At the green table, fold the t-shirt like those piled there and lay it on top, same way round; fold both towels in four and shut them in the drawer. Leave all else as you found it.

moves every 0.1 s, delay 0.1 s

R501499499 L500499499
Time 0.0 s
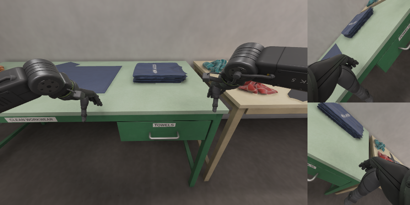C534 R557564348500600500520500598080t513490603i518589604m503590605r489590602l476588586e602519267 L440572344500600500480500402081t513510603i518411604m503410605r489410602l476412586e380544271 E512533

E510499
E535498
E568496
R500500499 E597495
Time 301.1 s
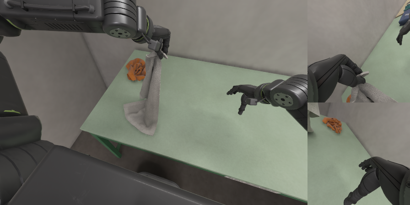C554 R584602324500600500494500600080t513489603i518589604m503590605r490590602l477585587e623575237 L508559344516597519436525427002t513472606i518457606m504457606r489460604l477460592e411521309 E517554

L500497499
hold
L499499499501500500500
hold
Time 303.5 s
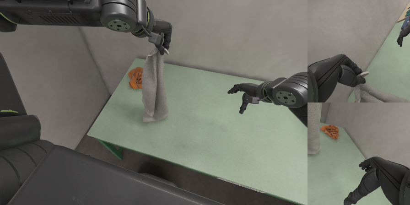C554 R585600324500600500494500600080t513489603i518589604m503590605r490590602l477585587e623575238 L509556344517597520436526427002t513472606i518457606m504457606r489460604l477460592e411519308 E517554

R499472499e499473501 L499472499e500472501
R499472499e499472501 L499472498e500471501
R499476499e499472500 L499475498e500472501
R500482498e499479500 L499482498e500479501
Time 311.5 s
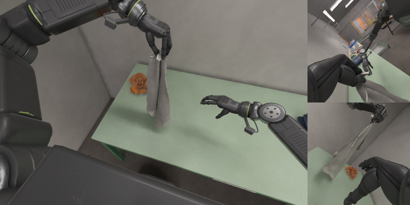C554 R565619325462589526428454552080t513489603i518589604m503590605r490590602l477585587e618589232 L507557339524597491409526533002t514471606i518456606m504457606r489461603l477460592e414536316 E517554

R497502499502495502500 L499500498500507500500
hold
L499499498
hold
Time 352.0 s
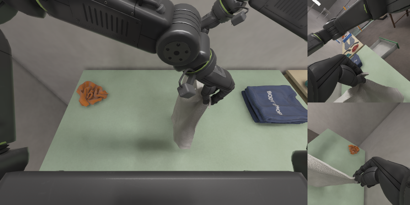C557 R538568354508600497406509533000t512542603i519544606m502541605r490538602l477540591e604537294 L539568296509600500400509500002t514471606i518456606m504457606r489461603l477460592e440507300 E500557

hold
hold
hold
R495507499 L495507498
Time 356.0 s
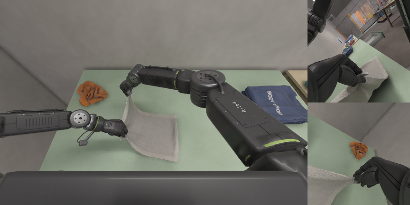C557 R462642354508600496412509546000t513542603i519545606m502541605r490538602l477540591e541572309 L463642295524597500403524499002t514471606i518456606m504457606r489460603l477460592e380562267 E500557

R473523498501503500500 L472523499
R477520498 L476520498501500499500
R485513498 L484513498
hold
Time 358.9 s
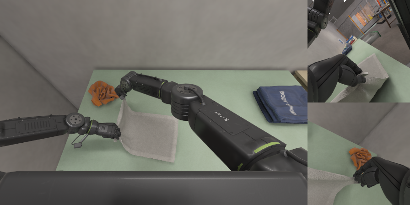C557 R455650355508600496413509549000t513542603i519545606m502541605r490538602l477540591e527580301 L455650295526597500403526499002t514471606i518456606m504457606r489460603l477460592e379566261 E500557

hold
hold
hold
hold
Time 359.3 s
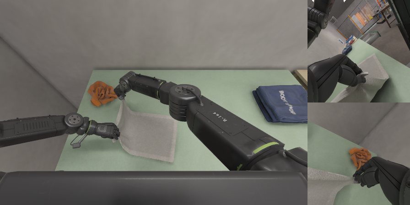C557 R453650354508600496413509549000t513542603i519545606m502541605r490538602l477540591e525579301 L454650295526597500403526499002t514471606i518456606m504457606r489460603l477460592e379566260 E500557

hold
hold
hold
hold
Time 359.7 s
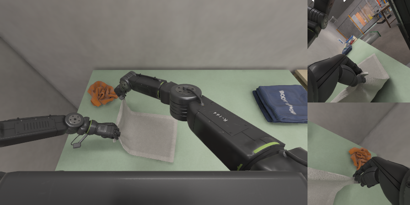C557 R453650354508600496413509549000t513542603i519545606m502541605r490538602l477540591e525579301 L454650295526597500403526499002t514471606i518456606m504457606r489460603l477460592e378566260 E500557

hold
L501499499
hold
Re501502502 L502498499e499502499
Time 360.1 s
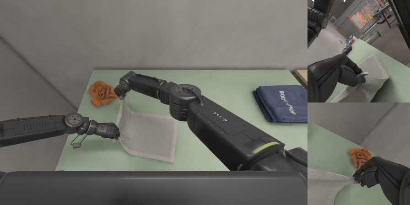C557 R453650354508600496413509549000t513542603i519545606m502541605r490538602l477540591e525579301 L454650295526597500403526499002t514471606i518456606m504457606r489460603l477460592e378566260 E500557

R502498498 Le498502498
Re506506505 Le497505497
Re507507506 Le497506496
R502498499e508509507 Le497508495
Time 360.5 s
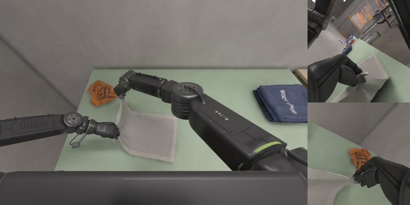C557 R453648354508600496413509549000t513542603i519545606m502541605r490538602l477540591e526578302 L454648295526597500403526499002t514471606i518456606m504457606r489460603l477460592e378564260 E500557

Re508509507 Le496510493
Re509511508 Le496512492
Re509512508 Le495513491
Re509513508 L501498499e495515490
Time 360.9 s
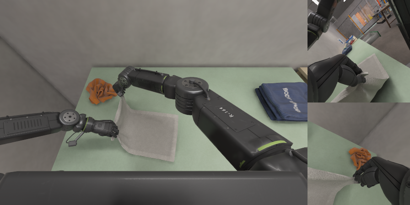C557 R453642354508600496413509549000t513542603i519545606m502541605r490538602l477540591e530575305 L454642295526597500403526499002t514471606i518456606m504457606r489460603l477460592e376561258 E500557

Re508513508 Le495517489
Re507514507 Le496518488
Re506514506 Le496519489
Re506514506 Le497519489
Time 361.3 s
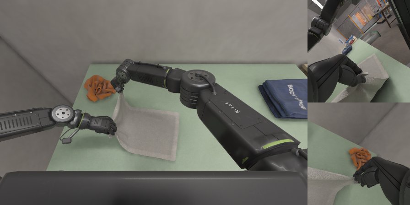C557 R453633354508600496413509549000t513542603i519545606m502541605r490538602l477540591e533570307 L454633295525597500403525499002t514471606i518456606m504457606r489460603l477460592e375557254 E500557

Re505515505 Le497521489
Re504514505 Le497521489
Re504514504 L501500499e497522489
Re503514504 Le498522490
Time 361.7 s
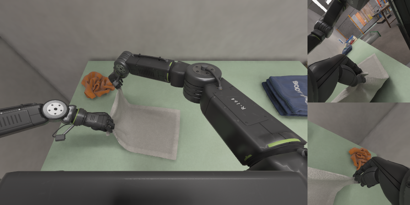C557 R453624354508600496413509549000t513542603i519545606m502541605r490538602l477540591e535565309 L454624295525597500403525499002t514471606i518456606m504457606r489460603l477460592e374554251 E500557

Re503514504 Le498522491
Re502514503 Le498522491
Re501513502 Le499520492
Re500511502 L502500498e499518494
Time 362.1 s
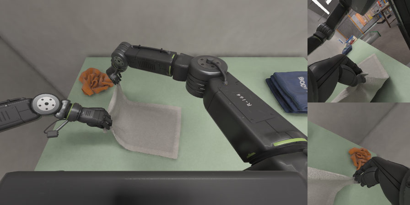C557 R453615354508600496413509549000t513542603i519545606m502541605r490538602l477540591e537560311 L454615295525597500403525499002t514471606i518456606m504457606r489460603l477460592e373552247 E500557

Re500509501 Le499515496
Re500508501 Le499513497
R501500499 L501500499
Re499505500 Le500508499
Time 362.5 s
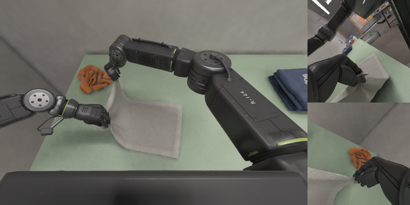C557 R453609354508600496413509549000t513542603i519545606m502541605r490538602l477540591e537558311 L454609295526597500403526499002t514471606i518456606m504457606r489460603l477460592e373551245 E500557

L501500499
hold
hold
hold
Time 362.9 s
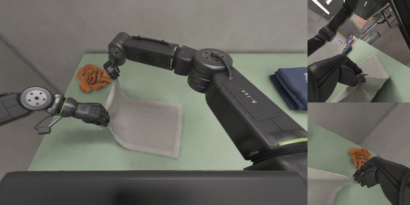C557 R453607354508600496413509549000t513542603i519545606m502541605r490538602l477540591e537557312 L454607295526597500403526499002t514471606i518456606m504457606r489460603l477460592e372551245 E500557

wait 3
R512493497501498502500 L505493498497501503500
R523486495502495504500 L510486497494503506500
R532481494502494505500 L515482496492504508500
R536480493502493506500 L519481496491504509500
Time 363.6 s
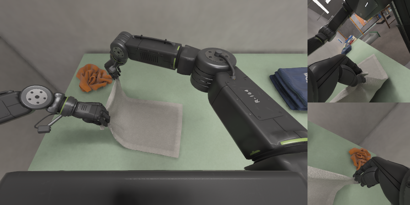C557 R456606354506600497412507547000t513542603i519545606m502541605r490538602l477540591e542557313 L455606295524597497403524499002t514471606i518456606m504457606r489460603l477460592e373551246 E500557

R536482492502493506500i495474486 L520483495491504509500
R535484492502492506500 L520485495490505509500
R534487492502492506500 L521487495490505509500
R534489493503492506500 L522490495490505509500
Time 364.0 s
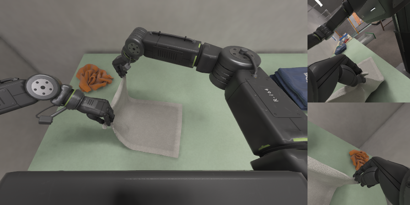C557 R466601352500600500409500541000t512541603i519544606m502541605r490538602l477540591e556556313 L460601293514598487401514502002t514471606i518456606m504457606r489460603l477460592e374550256 E500557

R535492493503492506500e540504494 L523493495490504509500
R535495493502492506500e539505492 L524495495491504509500
R534498493502493506500 L525498495494504509500
R533500493501494506500 L526500494496505509500
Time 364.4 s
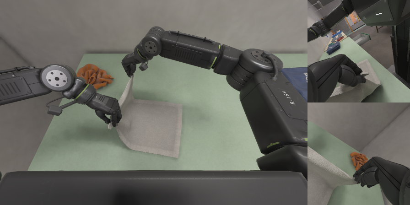C557 R476598350494600503406493533000t512541603i519544606m502541605r490538602l477540591e569558312 L466598292504597475400505506002t514471606i518456606m504457606r489460603l477460592e379548268 E500557

R533503493502495506500 L528503493498505508500
R533506493501496506500 L530506493499504508500
R533509494502496506500 L532509493500504508500
R532511494501496507500 L533511493500504508500
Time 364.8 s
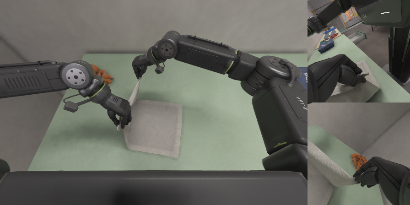C557 R486599349487599504405487527000t512541603i519544606m502541605r490538602l477540591e580561308 L474599290493596472401496511002t514471606i518456606m504457606r489460603l477460592e386547281 E500557

R532512494502496507500 L533512493500505508500
R531514494501496507500 L534514493500505509500
R531515494502496506500 L534515493500505509500
R531515494502496506500 L534516493501504509500
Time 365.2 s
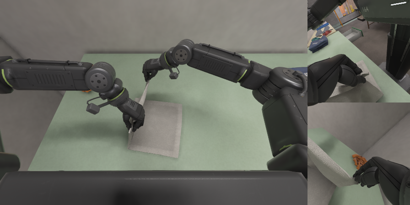C557 R495602347480598505405479523000t512541603i519544606m502541605r490538602l477540591e589566303 L483602289483594472402487516002t514471606i518457606m504457606r489461603l477460592e397547293 E500557

R533517493502497507500 L534517493502504508500
R534519493502497509500e526516475 L534519493502503509500
R535523493501498510500 L535523492503503509500i497524487
R535526493502498510500 L535526492503503509500
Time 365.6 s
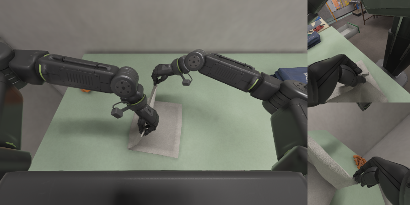C557 R504608345472596506406472519000t512541603i519544606m502541605r490538602l477540591e598571296 L494608287472592474405477520002t514471606i518457606m504458606r489461603l477460592e412547304 E500557

R535529493502499510500 L535529492504503509500e558506520
R534530493502499510500 L534530492504503509500
R532531494502498510500 L532531493504503509500
R529530494502498510500 L529530493504503509500
